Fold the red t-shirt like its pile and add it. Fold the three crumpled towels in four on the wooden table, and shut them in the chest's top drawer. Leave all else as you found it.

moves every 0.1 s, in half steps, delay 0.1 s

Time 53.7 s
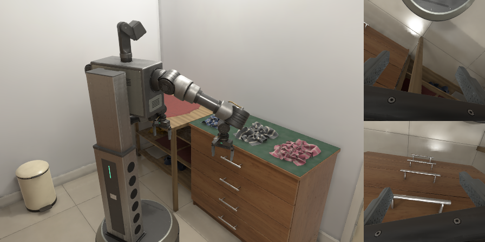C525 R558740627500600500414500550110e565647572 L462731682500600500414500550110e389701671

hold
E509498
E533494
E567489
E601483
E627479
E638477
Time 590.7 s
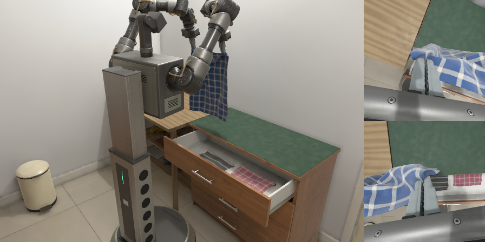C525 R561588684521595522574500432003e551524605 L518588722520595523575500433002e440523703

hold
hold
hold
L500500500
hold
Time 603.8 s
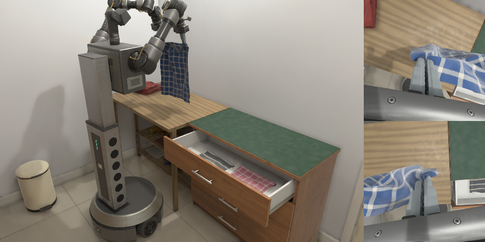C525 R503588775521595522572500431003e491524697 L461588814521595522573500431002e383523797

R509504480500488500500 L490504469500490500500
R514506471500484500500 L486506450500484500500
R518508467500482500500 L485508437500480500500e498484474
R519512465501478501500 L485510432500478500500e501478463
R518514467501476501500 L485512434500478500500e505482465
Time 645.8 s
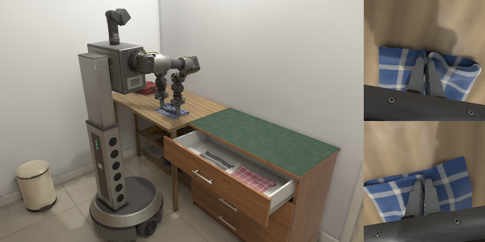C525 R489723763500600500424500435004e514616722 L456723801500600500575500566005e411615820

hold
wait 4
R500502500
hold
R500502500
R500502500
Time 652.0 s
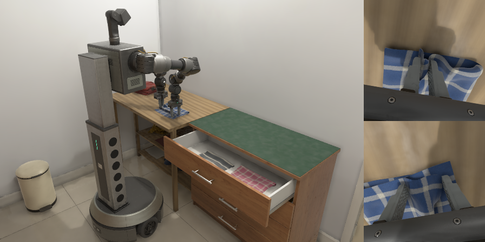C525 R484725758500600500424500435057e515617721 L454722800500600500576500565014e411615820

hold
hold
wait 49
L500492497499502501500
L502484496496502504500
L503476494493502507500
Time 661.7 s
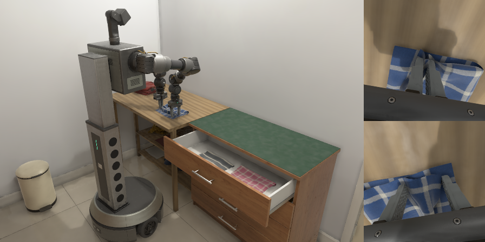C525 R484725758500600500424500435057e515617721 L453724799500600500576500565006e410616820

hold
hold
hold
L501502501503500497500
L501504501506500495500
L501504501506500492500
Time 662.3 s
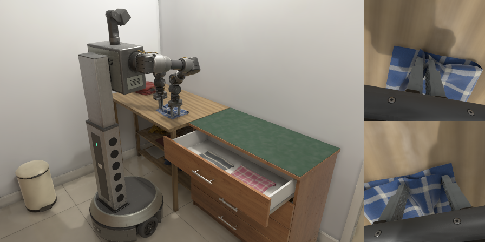C525 R484725758500600500424500435057e515617721 L453724799502600502576498565006e410616821

L501502501506500492500
hold
L501504501
hold
hold
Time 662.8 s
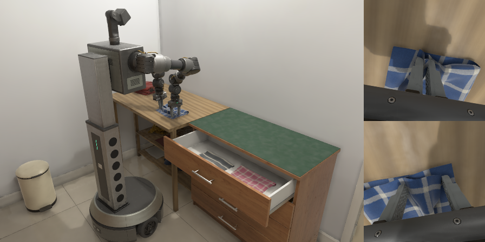C525 R484725758500600500424500435057e515617721 L454724799506600505575492565007e409616821

hold
hold
L500504500
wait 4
L501506501500500500505
L503506503
L503506503
L503504503
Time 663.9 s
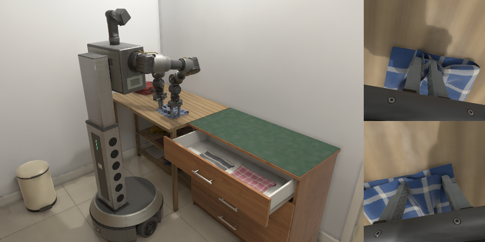C525 R484725758500600500424500435057e515617721 L454724800506600505575492565012e409617821

hold
hold
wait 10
L499504501499500501500
L499502501497500503500
L499504501497500506500
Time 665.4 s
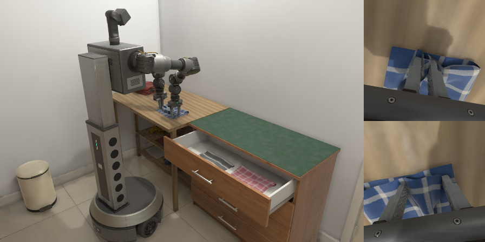C525 R484725758500600500424500435057e515617721 L454724800505600504575493565012e409617821

L500504500497500506500
L499502499496500504506
L496502498
L494504497499500501507
L496502496
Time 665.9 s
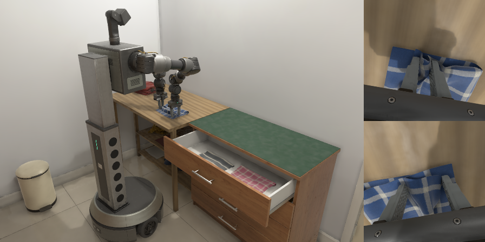C525 R484725758500600500424500435057e515617721 L454725800502600502576498565023e409617821

L496502496500500500506
L496502496
L496502496
hold
L499502499
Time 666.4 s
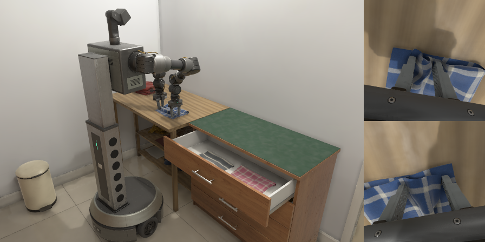C525 R484725758500600500424500435057e515617721 L453725798502600501576498566029e409617821

L500504500
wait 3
L500504500500500500507
L497504497
L494504497500500500513
L493504496
L493504496500500500506
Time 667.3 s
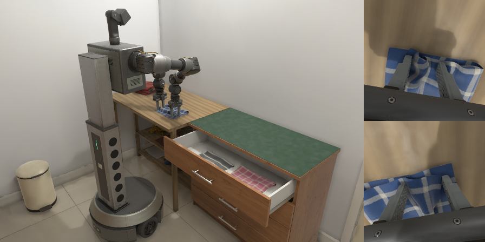C525 R484725758500600500424500435057e515617721 L452725798502600501575498566042e409618821

L492504494
L492504494499500501507
L495504494
L495504494500500500506
L493502493
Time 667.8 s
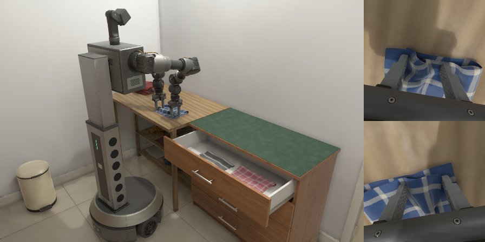C525 R484725758500600500424500435057e515617721 L451725797501600501575499566054e408618821

L492504494
hold
hold
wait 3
R500494500500498500497
R500488500500496500500
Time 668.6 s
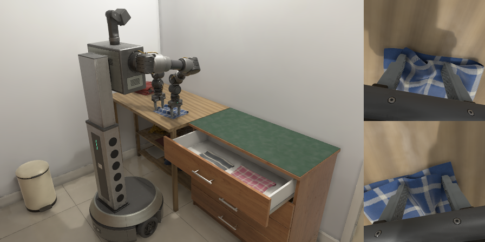C525 R484725758500600500424500435057e515617721 L450725796502600501575498566060e408618822

R500484500500496500500
R501484501500494500493
R501488504500494500500
R501496510500492500492
R501502513500492500500
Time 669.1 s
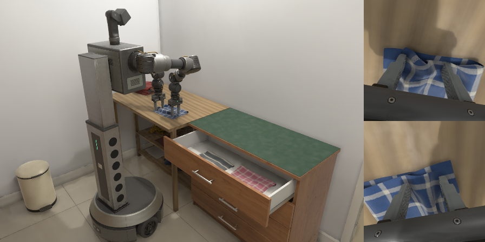C525 R484721759500600500427500432049e515615721 L450725796501600501575498566060e408618822

R500504514500494500500
R498508510500496500500
R498514504
R499514501500498500500
R499512501
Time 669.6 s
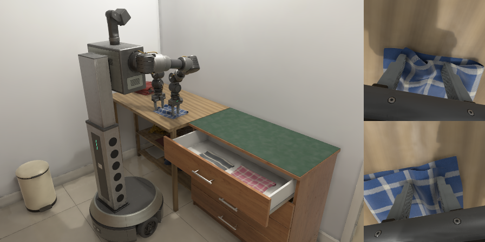C525 R484723761500600500430500428041e514616723 L450725796502600501575498566060e408618822

hold
R499502499
hold
hold
L499502499501502501500
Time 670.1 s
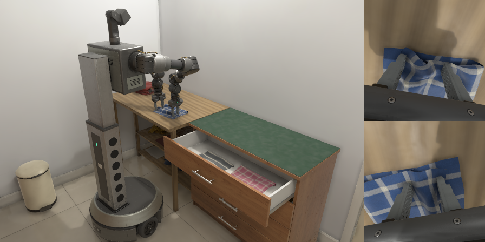C525 R484724761500600500431500428041e513617723 L450725796501600501575498566060e408618822

R500502500 L499504499500502503500
R500504500
R500506500 L500504500499500501500
L499504499499500501500
R500504500 L499504499499500501500
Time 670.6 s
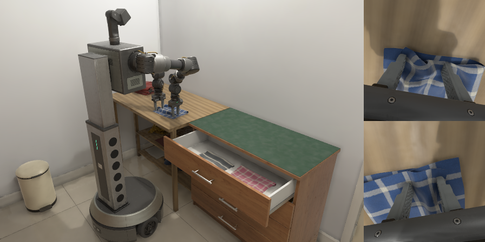C525 R484725761500600500431500428041e513617723 L450725796500600500576500565060e408618821

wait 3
R500506500
hold
R499504499
R500504500499498501500 L500506500
R500504500499498501497
R500504500499500501490
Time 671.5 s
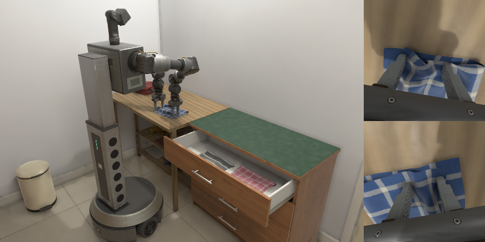C525 R484725761500600500431500428041e513617723 L450725796500600500576500565060e408618821

R500504500499500501490
R499504499499500501507
R499504499
hold
R500504500500500500500
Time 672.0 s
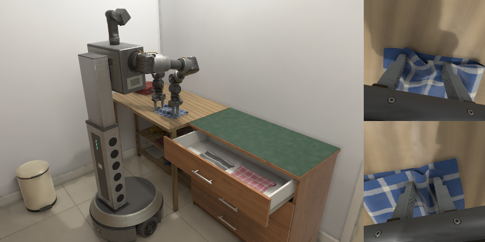C525 R484725761500600500431500427034e513617723 L450725796500600500576501565060e409618821

hold
hold
R500504500500500500505 L499504499500500500506
R499504499 L496504498
R497504497499500501506 L494504497499500501512
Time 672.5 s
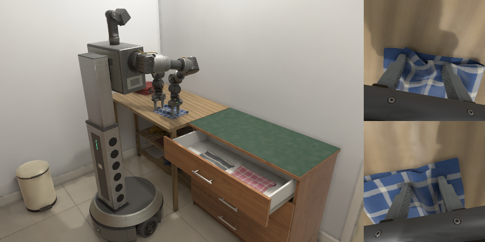C525 R484725761500600500431500428045e513617723 L450725796500600500576500566065e408618821

R496504496 L493504496
R497504497500500500505 L495504494500500500507
R496504496 L495504494
R497504494500500500506 L495504494499500501506
R496504493 L493504496
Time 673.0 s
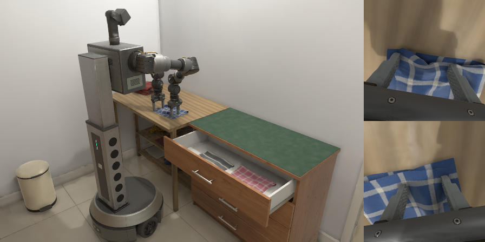C525 R483725760500600500431501427060e513618723 L448725795500600499575500566083e408618822

R496504496 L493504496
hold
hold
hold
R500490497 L499490499501500501500
R500478497499500501497 L499478499501498501497
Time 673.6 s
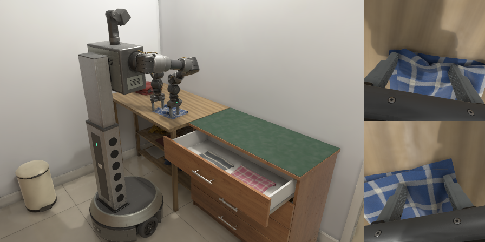C525 R482725760501600501431501428061e513618723 L448725794500600499575501566084e407619822

R501470501499500501496 L501468499501496501500
R504470504 L504468502500494500493
R512472513499500501500 L512472510500494500500
R523478522499498501500 L521478519499494501493
R535484531 L530482529499494501500
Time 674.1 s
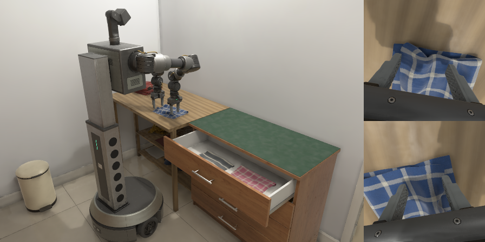C525 R483718761500600500431500427057e515613722 L448718795499600500573501568074e407614823

R541488538499498501500 L536488532499494501494
R541492538 L536492532499494501500
R540494536499498501497 L535496531499494501494
R537500534497498503500 L530500529499494501500
R534504533497496503496e480498519 L528504526499494501494
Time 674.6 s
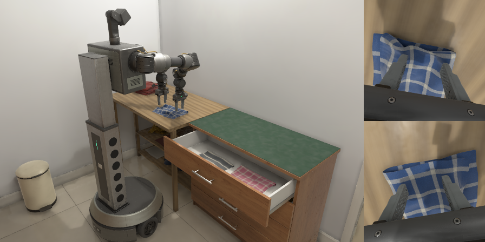C525 R493715769498600498432497426057e513611724 L457715802498600498569503572055e410612821

R532508531497496503500 L526508525499496501500
R532510531499496501500 L528510523499496501497
R525512523499498501500 L521510519499496501500
R518510516499498501500 L515508513
R511504509 L507504507500498500500
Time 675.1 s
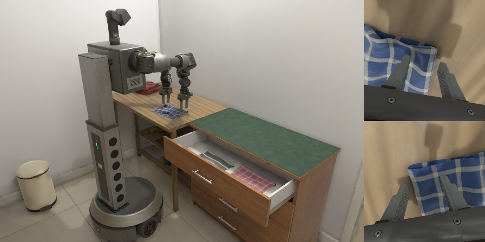C525 R501717777496600496435494424053e508612729 L464717809496600496566505575046e415614816

hold
L500500500
hold
hold
hold
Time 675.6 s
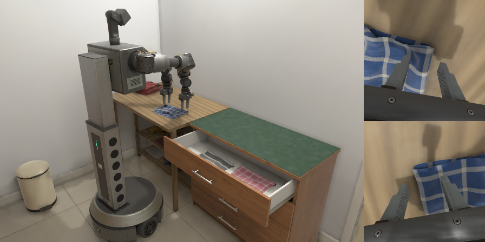C525 R502718778496600495435493424053e506613731 L465718810496600496565505576046e416615816

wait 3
R494504500 L499504499
R489510500500502500500 L496508496500498500500
R484516498 L495514494e503504497
R487518498501504499500 L496518493501496499500
R493520498 L499522496
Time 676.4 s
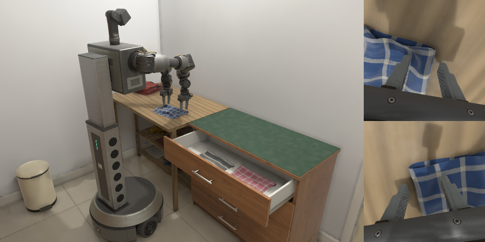C525 R500720778496600495434493425053e506615731 L464720809496600496565505576046e416616815

R497520500 L499522499
R500518500 L500518500
R499514499 L500514500
R500508500
hold
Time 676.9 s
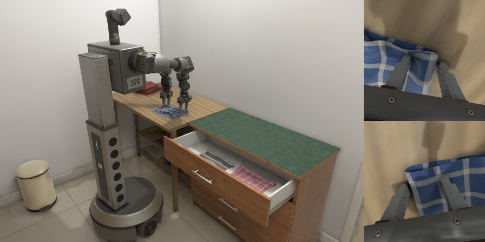C525 R500725778496600496434494425053e504618731 L464725808497600497564505577046e416619814

hold
hold
L499502501
R499504499 L499504501
R499506499 L500506500
R499508499 L501506499
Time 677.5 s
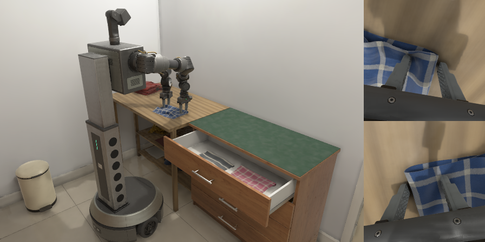C525 R500725778496600496434494425053e504619731 L464725809497600497564504577046e416620814

R497508500 L500506500
L500508500
hold
R500508500
L500506500
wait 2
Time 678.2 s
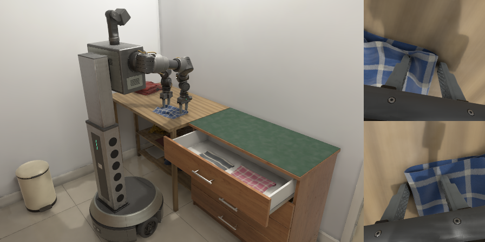C525 R500725778496600496434494425053e503619731 L464726809497600497564505577046e416620813

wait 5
R499508499500500500493 L499508499500500500497
R497508497 L497506497
R495508494499500501488 L496506496499500501491
R493506493 L496506493
R496506496501500501493 L496506493499500501486
R496508496500500503500 L496506496
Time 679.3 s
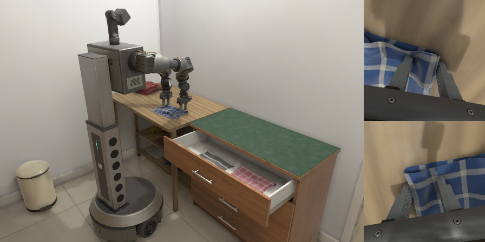C525 R499725777496600495434493425036e503619731 L463726807496600496563506577033e416620814

R496508496499500501494 L497506497500500500495
R495506494 L496506496499500501500
R496508496499500501494 L497506497499500501494
R496508493 L496506496
R497508494499500501493 L496508496499500501494
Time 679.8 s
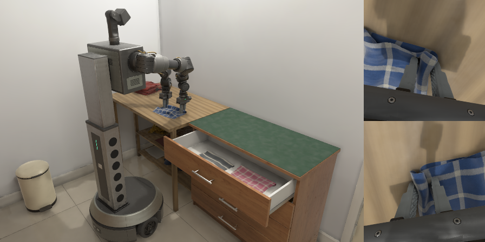C525 R498725776494600494434491426024e504619731 L462726806495600495563507577022e416620814

R496506493 L496506496
R497508494499500501493 L494508497499500501493
R496508493 L494506497
R496508493499500501494 L495508494499500501494
R495506491 L495506494
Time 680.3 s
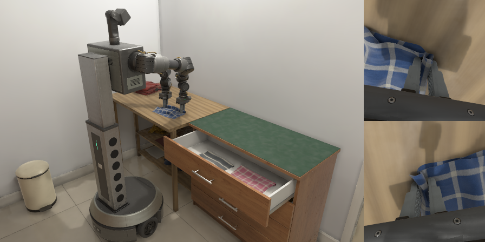C525 R497725775493600493434490426013e505619730 L462725806495600494563508577012e415620814

R495506491499500501494 L493506493499500501494
R495508491497500503494 L493508496499500501494
R496508493497500503495 L493506496499500501495
R497506494499500501495
R499508496500500500495
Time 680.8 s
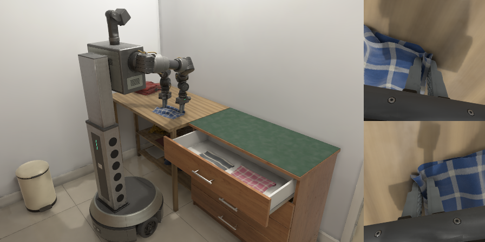C525 R496725774492599492434489426010e505619730 L461725804494600493563509577011e415620815

L499508499
hold
hold
R500506497497500500500
L499506499
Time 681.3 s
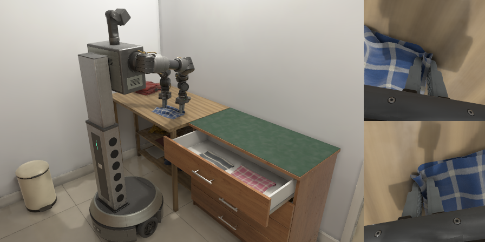C525 R496725774492599493434489426010e505619730 L461725804494600493563509577011e415620815

hold
hold
R499494496501498499500 L499494499500502500500
R500482494503498497500 L499480499501504499500
R500466494506498495500 L497462497504506496500
R497454494506500495500 L496452496504506496500
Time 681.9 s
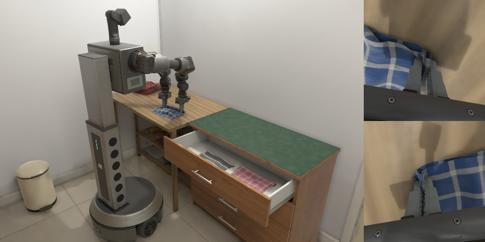C525 R496723773494600493434490425005e507617729 L460724804494600493564509576011e414619816

R495448491504500496500 L495448494506504497500
R492448491503500497500 L495448491
R490450487503502497490 L492448491501502499500
R488452487 L490452490501502499500
R486452485503502497500 L488452487503502497500
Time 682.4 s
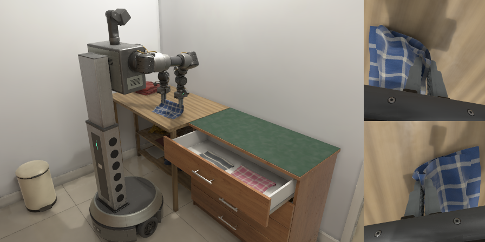C525 R494711771498600497434496425005e513608725 L459711803497600497567504574011e411610821

R485452484e514460489 L486452485e488460511
R486450483503502497500 L486450485503502497500
R486452483 L488452484
R485452484 L488452487
R486452485500502500500 L488452487500500500500
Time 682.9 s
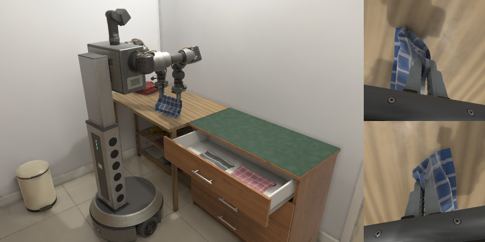C525 R490698767500600499432499426004e517599722 L456698799500600500568500573010e408600824

R485452484 L486452485
R484452483 L485452484500502500500
R485454481 L485452484
R486452483 L485454484e496452498
R484452483 L485454484e497440494
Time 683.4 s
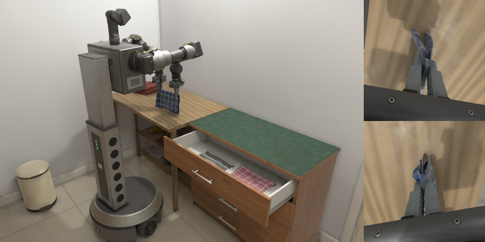C525 R487686763500600500432500427004e519591719 L452686795500600500569500573010e406592826

R484454483500502500500 L484454483e494448497
R482454481 L484452483e492456497
R484454483e496450493 L485454484500502500500e490464498
R486464485e490448495 L486464485
R490472490e493458496 L490472490
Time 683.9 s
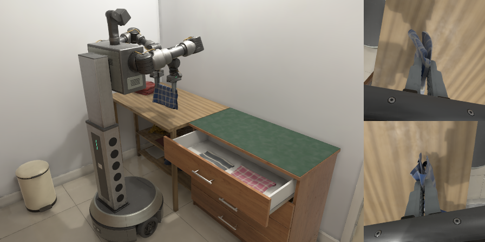C525 R483674759500600500431500427004e519581716 L448674791500600500569500572010e404580825

R495488494e497482497 L495488494
hold
hold
L500500500
hold
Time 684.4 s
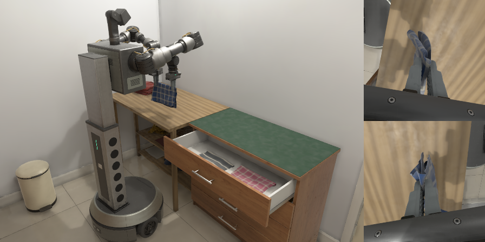C525 R481670757499600500431499427004e518575716 L447670790500600500569500572010e404577825

hold
hold
hold
R501500499
hold
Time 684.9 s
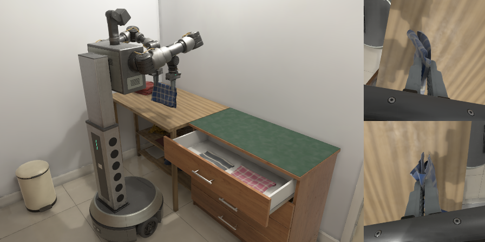C525 R481670757500600500431499427004e518576716 L447670790500600500569500572010e403577825

hold
hold
hold
hold
hold
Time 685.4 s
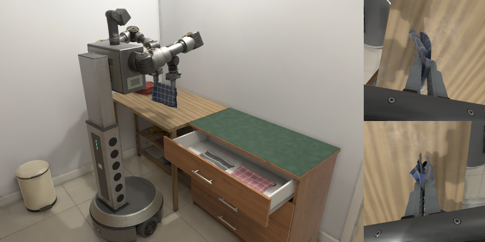C525 R481670757500600500431499427004e518576716 L447670790500600500569500572010e403577825

hold
hold
hold
hold
hold
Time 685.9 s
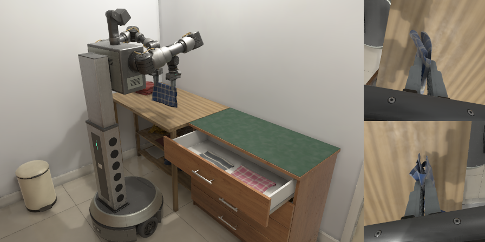C525 R481670757500600500431499427004e518576716 L447670790500600500569500572010e403577825

hold
hold
hold
hold
hold
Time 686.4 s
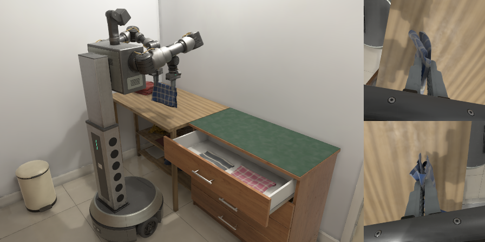C525 R481670757500600500431499427004e518576716 L447670790500600500569500572010e403577825

hold
hold
hold
hold
B500500499
